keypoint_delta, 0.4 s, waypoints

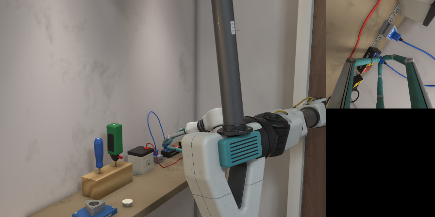R 10 539 1679, -68 52 51, -47 -85 24, 12, tips 0 -9 196, 13 6 198, -12 5 198. Base. Camera 590, 0 22 98, 100 2 0

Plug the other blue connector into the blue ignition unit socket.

R491484507518521487524545484t500504499i483492493m518495494 B500500500
